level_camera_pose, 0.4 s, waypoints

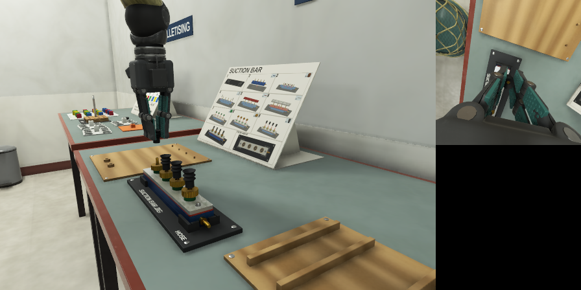R -139 116 628, 0 100 1, 86 0 51, 16. Camera 1019, -1 24 97, 100 2 0
R465529407500600501586500551016

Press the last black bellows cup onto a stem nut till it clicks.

R466532397499600500586501551000
